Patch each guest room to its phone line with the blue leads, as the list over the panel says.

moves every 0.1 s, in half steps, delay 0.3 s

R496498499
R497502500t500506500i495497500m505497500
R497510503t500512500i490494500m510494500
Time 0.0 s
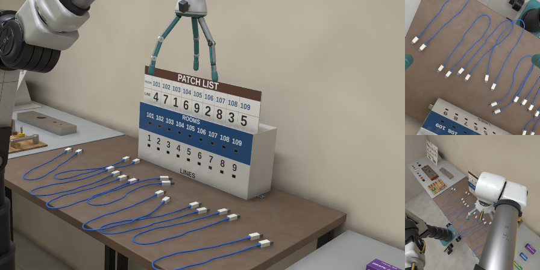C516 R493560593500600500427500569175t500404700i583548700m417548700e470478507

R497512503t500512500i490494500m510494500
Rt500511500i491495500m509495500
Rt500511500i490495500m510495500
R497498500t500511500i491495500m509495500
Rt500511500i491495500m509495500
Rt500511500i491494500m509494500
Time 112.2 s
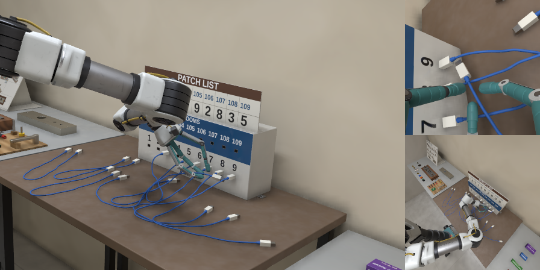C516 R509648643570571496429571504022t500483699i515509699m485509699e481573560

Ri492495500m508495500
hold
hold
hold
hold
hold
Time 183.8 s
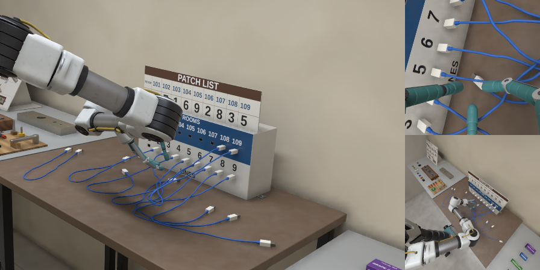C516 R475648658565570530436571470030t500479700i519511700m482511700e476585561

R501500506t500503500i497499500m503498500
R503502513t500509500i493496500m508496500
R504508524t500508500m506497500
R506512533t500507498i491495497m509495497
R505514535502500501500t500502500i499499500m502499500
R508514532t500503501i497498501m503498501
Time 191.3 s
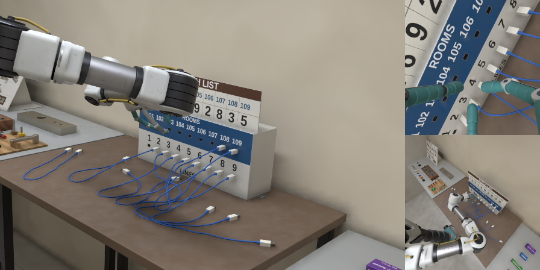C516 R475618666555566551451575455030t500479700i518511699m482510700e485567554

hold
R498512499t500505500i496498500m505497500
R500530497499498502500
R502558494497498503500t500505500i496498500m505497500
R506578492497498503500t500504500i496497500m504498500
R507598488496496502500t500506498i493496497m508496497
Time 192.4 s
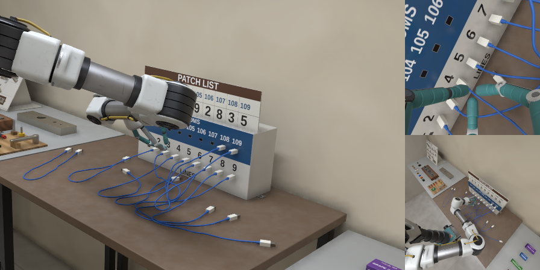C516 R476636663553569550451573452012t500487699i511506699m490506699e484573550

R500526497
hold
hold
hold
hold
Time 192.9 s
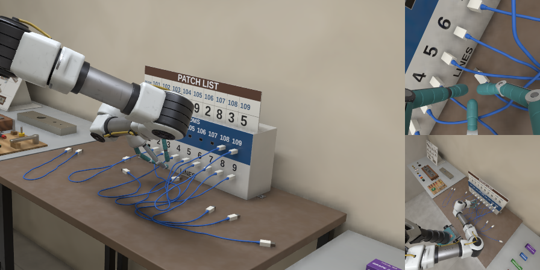C516 R478649662550571549450571450014t500486700i512507700m488506699e483579548

R502504504
R508512512
R521526522
R530538530
R534540528
R533536519e495506509
R525524510e499500502
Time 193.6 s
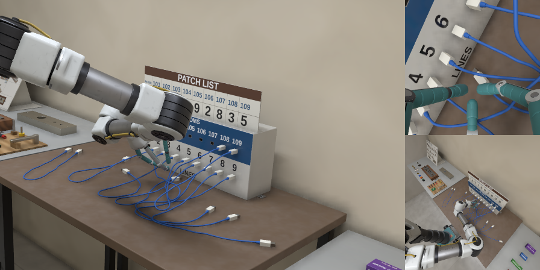C516 R479651663550571549450571450014t500486700i512507700m488506699e482580549

R517514504
hold
hold
hold
R498498499
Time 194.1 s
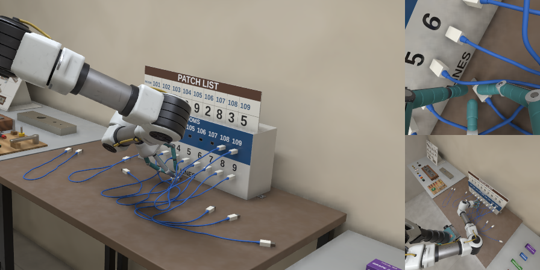C516 R485658667550571549450571450014t500486700i512507700m488506699e481581551

hold
R498498499
R498498499500502500500t500495500i505503500m495504501
Ri506504500m494504501
R498500499t500496500i507504499m494504500
R498502499500502500500m496503500
R500506500
R499510502
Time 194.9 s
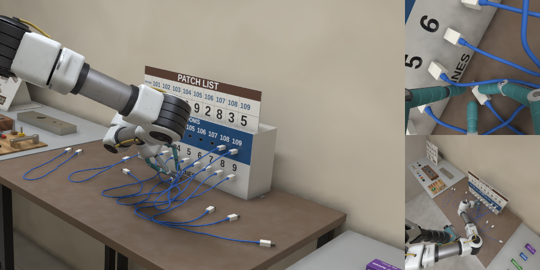C516 R486658667550571549449571450022t500482700i515509700m485509700e481581550

R499512502i501501501m500501500
R497514500t500502499i501501500m501500499
R497510500t500507498i493496498m509495497
R497506500t500512496i486492495m515492495
R497502500t500498501i502501501m498501501
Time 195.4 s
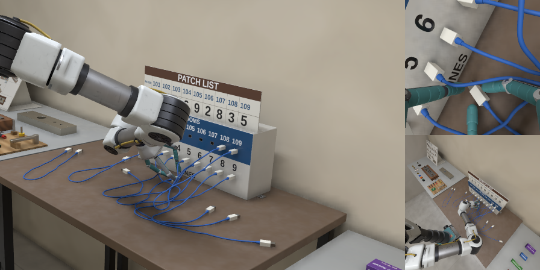C516 R487660667551571549449570451028t500481700i519511699m481510700e481582551

Rt500492502i503502502m495504502
Ri504503503m494505503
Ri501501502m496503502
Ri501501501
hold
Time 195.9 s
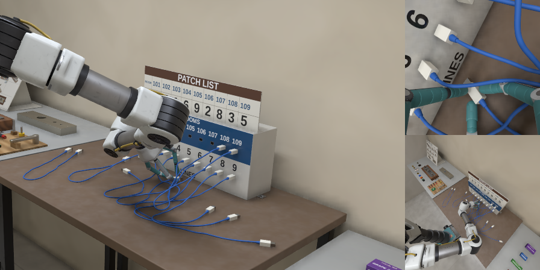C516 R487662667551571549449570451022t500484699i516509698m485508699e480583551

R499500502t500502500i497499500m502500500
R502500501t500508500i495498500m504498500
R504498501t500504500m505498500
R504498501t500504500i495497500m504498500
R503498500t500501500i498499499m502500499
Rt500509497i488494495m511494495
Rt500516494i479489490m521488491
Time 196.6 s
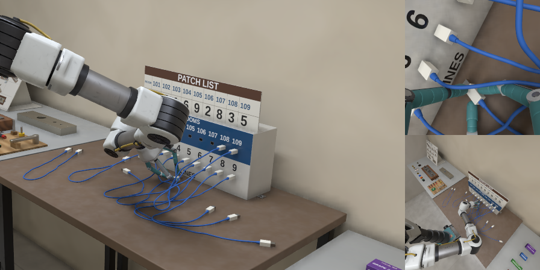C516 R487662667551571549449570451016t500487699i513507700m486507700e480583551

Rt500519492i473486487m527486488
R497498500t500514494i474488488
hold
hold
R489490501501500498500
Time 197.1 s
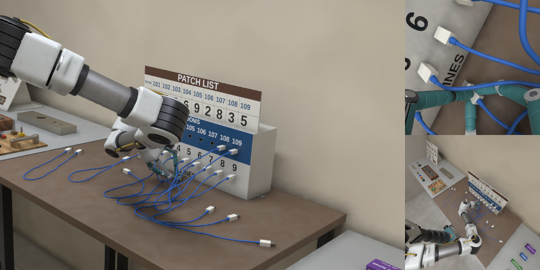C516 R487662667551571549449570451006t500496696i511503698m488504698e480583551

R480480499
R464458499503498497500
R456434497503496497500
R453402495504496495500
R455378495504494495500
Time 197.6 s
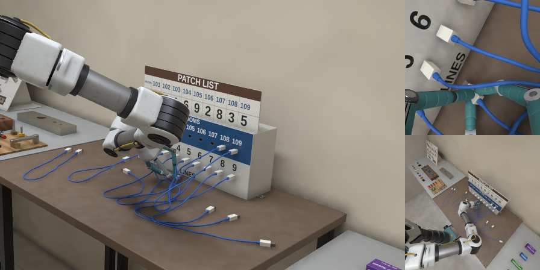C516 R486661667551570549449571451005t500497695i511503698m488504698e480583551

R465366505504494495500
R474364520504494495500e519438515
R490388538504496495500
R504418549504496495500
R515454548
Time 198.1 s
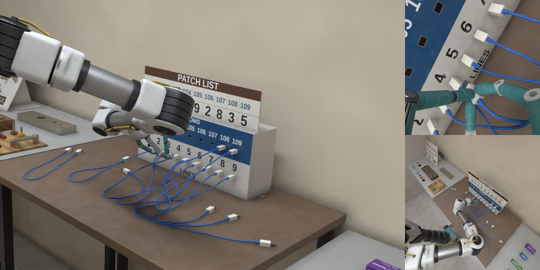C516 R478640667551568553453574451005t500497695i511503698m489504698e483577550

R519478536503498497500
R514492521501498498500
hold
hold
hold
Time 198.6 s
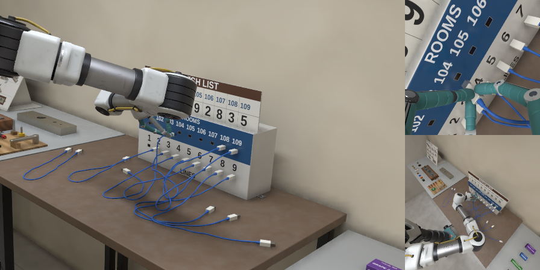C516 R480627676552565556456576452005t500497695i511503698m489504698e484569555

hold
R500498503501496498500
R503498505502492494500
R508498509502492494500
R510498510
R511498512501496498500
R511496514
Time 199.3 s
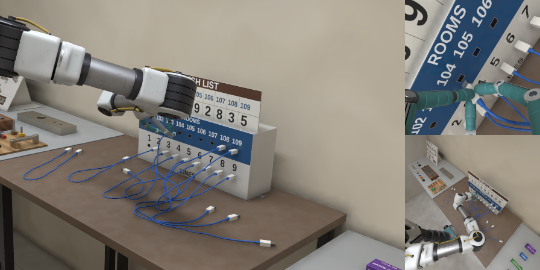C516 R481626677551564557458577452005t500497695i511503698m489504698e484569555

R511496514
R511496514501500498500
R510496510
R508496509
hold
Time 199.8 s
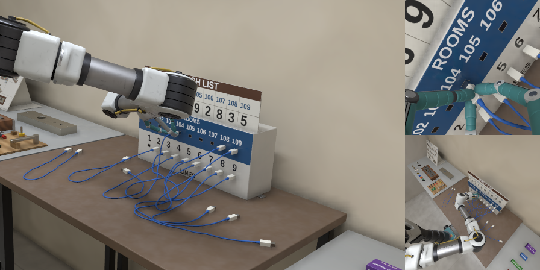C516 R483626679550563559460578451005t500497695i511504698m489504698e485568555

Rt500509497i474487488m526487489
hold
hold
R500498503t500504498i487493495m513493495
R497500500t500500499i500500501m501500500
R494500498500500500500t500499500i501500500m499501500
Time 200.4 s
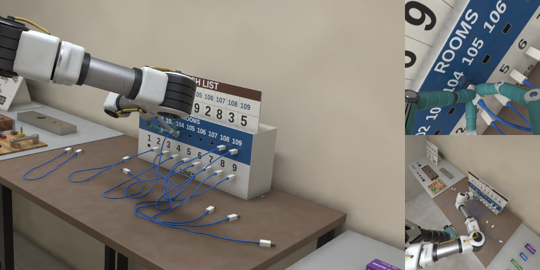C516 R484626680550563559461578451004t500498695i510504698m488504698e484568555

R489502494t500498500i501501500m499501500
R484502487500502500500t500497500i501501499m499501499
R478502482503504500500t500497500i502501499m498501499
R478502482504508498500t500491502i505504500m496504500
R481502485507508498500t500489503
R486500491505506497500t500489504
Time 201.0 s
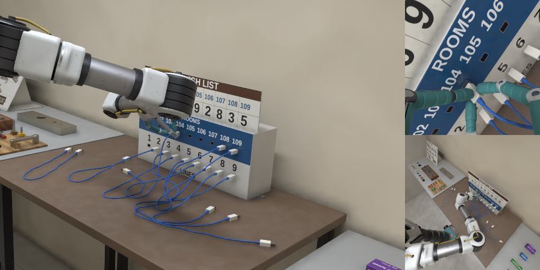C516 R483627679551563559460578451010t500495695i513506699m486506698e484569555

Rm499501501
R494498498t500496501m500501501
hold
Rt500499500i500501500
hold
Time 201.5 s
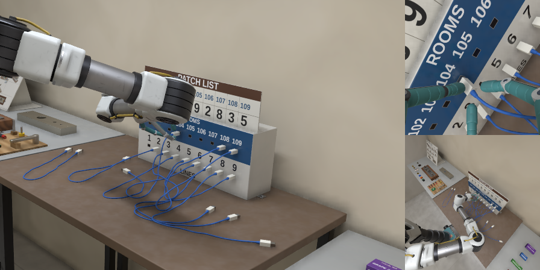C516 R481627677554560559460580456027t500481699i518509699m482509699e484571555

Rt500505500i495498501m505497501
hold
Ri495497501m506497500
Ri493496500m508496499
Ri493496499m507496499
Ri494497499
Ri495497500m503498500
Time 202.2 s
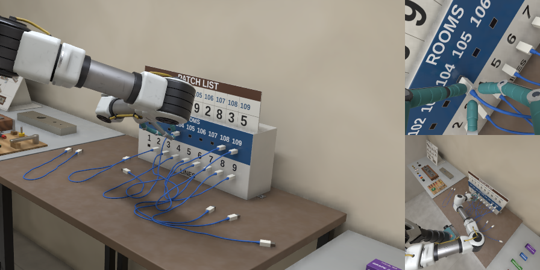C516 R481627677554560559460580456017t500485699i513507700m487507700e484572555

Ri493496499m505497500
Ri491496498m507496499
Ri489495496m509496497
Rm511496496
Ri489496496m511498496
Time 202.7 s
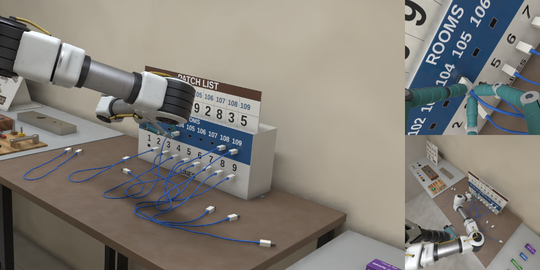C516 R481627677554560559460580456009t500485699i508504701m492504701e484572555

hold
hold
R503496505
R508494509
R511490514503502497500
R516490518505502494500
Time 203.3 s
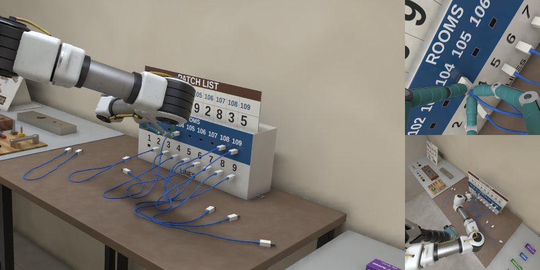C516 R481627677554560559460580456008t500485699i507503701m493503701e484572555

R519490521509502492500
R522490520510502490500m503496499
R520492519i492493497m503493498
Ri492494497m504494498
Rm504494499
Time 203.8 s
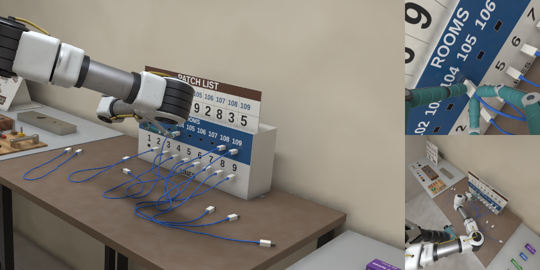C516 R482626678556557560461582458012t500485699i508507701m492508701e483572556

Rm504494499
R513496513
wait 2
R500502503497500503500i496496499m502497500
R489504494492498507500i500499500m500499500
R480496486491498508500t500499500i501501500m499501500
R471482482t500498500i502502500m498502500
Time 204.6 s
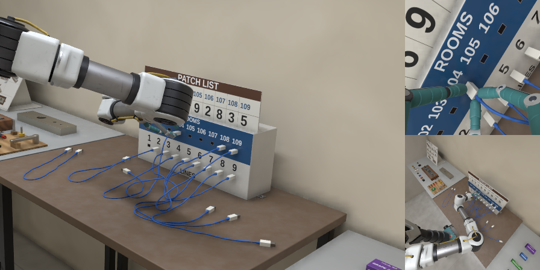C516 R483625679557556561462583459016t500485699i507511700m490511701e483572556

R453464482497496503500t500497500i502503500m497502500
R437454492497494503500t500495500i505502500m495502500
R420466522496490502500t500493500i510502499m492502499
R410486553495488503500t500495500i508500499m494500498
R408518572493486502500t500499500m497499499e466504580
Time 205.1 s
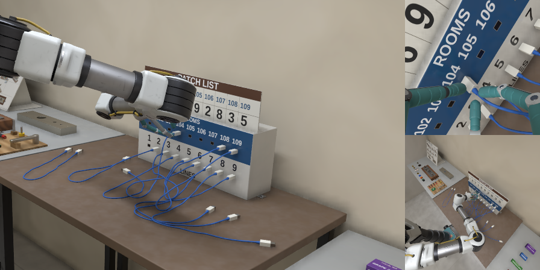C516 R480624677554560559459580455020t500483699i509511701m488511701e484570555

R410544579495486503500i502499500
R415562576495486503500i501499500m500499500
R419572571495486503500
R422576571495486503500
R425580568495486503500
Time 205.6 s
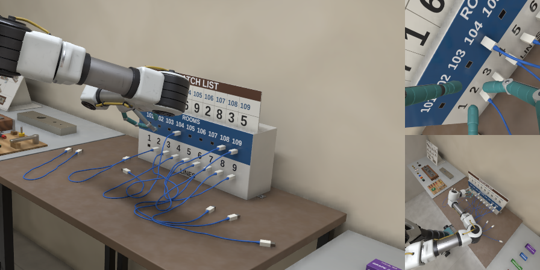C516 R463623686547563561462577450032t500477699i519512700m481512700e479570567

R430588564493486505500
R436592556493484505500
R449588546495486503500
R462580534495486503500
R475562521497488503500
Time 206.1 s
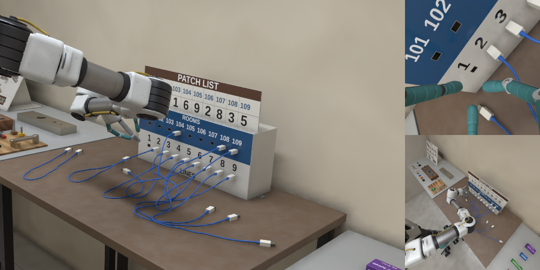C516 R447640701540567562465574443032t500478699i519511700m481511700e468577581

R486544511497490503500
R491526505
hold
hold
hold
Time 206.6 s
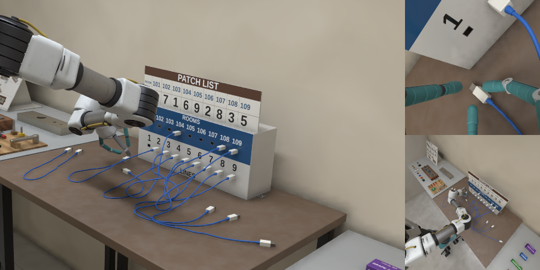C516 R439656708533570563468571437032t500478699i519511700m481511700e461584586

hold
R501504506
R502510510500498500500
R501516511
R502518507
R500516503
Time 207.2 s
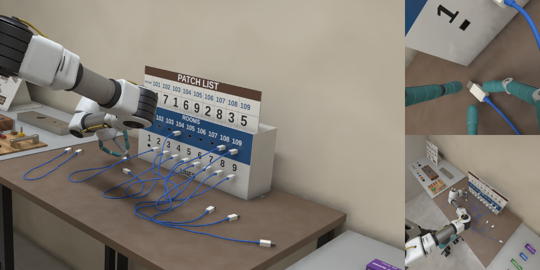C516 R439658708531571563469571437032t500478699i519511700m481511700e460584586

R499512502
R497508500
hold
hold
hold
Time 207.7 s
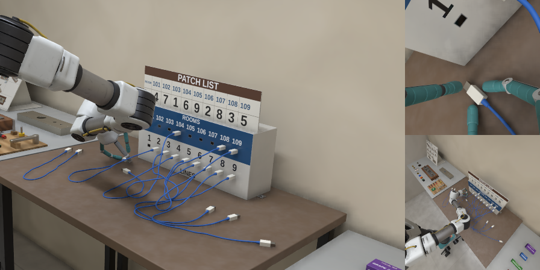C516 R439661710531571564469571436032t500478699i519511700m481511700e459586586

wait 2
R497500500t500504500i495498500m505498500
R497502500t500510500i490495500m510495500
Rt500511500i490495500
Rt500504500i495498500m504498500
Rt500503500i500501499m500501499
Rt500504498i490496496m510496496
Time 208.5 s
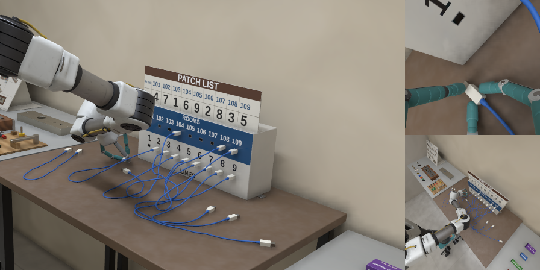C516 R439662710531571564469571436017t500485699i513507700m487507700e458586586

Rt500513495i479489491m521489491
R498498499t500520491i469483485m531483485
Rt500518492i467485484m533484484
Rt500515494i467486484m533486484
Rt500513495i466486484
Ri466486483
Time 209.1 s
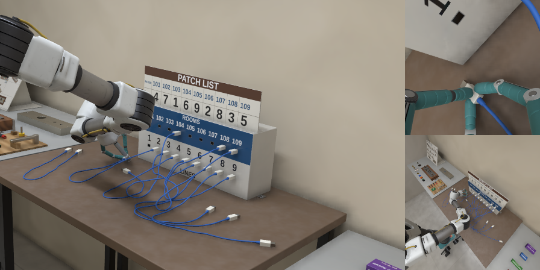C516 R439662710531571564469571436006t500495696i511502699m489503699e458586586

Ri466487483m534486483
Rm534487483
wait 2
R496488499
R494472498i465488483m535488483
R491446492500502500500
R490424487500504500500t500512496
R495400478501506498500
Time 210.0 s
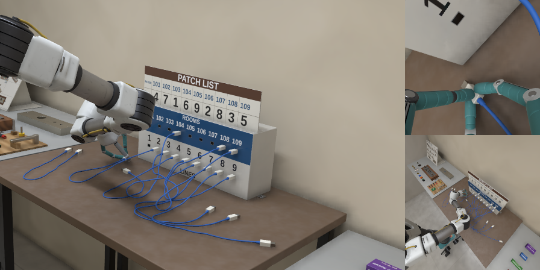C516 R439662710531571564469571436004t500497695i511503699m489503699e459586586

R504386467501508498500t500511496i464488483e540446489
R523386452503510497500e550442476
R545396438503512497500e559448455
R564412428501512498500i464489483m536489483e563456438
R576424422501512498500e563464425
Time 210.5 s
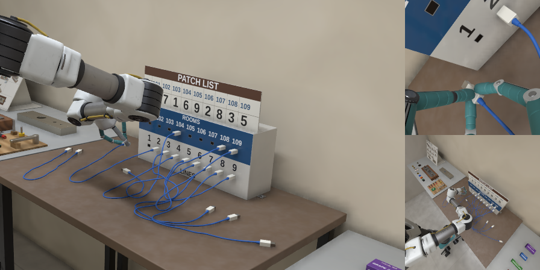C516 R439644706533570563467571438004t500497695i511503699m489503699e463580585

R584434419501510498500e562464417
R587440416503510497500t500510497i464490483m535489483e559466411
R589446415503510497500e556466406
R591454414503512497500
R592462412501512498500
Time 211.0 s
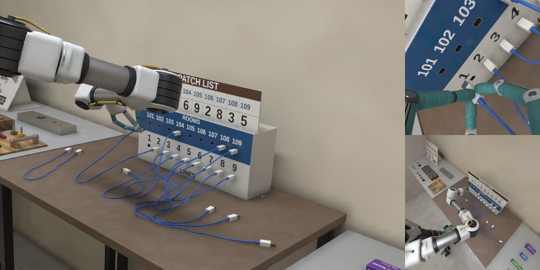C516 R454628691539569562464573442004t500497695i511503699m489504699e476570573

R593472411501512498500t500508497m535490483
R593480411501512498500t500507498i465490484m535490484
R595486412503510497500
R597498419503510497500
R598510430503510497500t500505498i466492485m534491485
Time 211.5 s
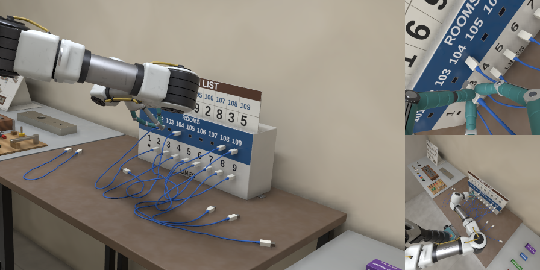C516 R473620673544567559460574446004t500497696i511504699m489504699e486565553

R588526455501510498500t500504498i467492485m533492485
R569538481501510498500t500503499i468493486m532493486
R546538504501508498500
R526530513t500506498i463490482m537490482
R510518510
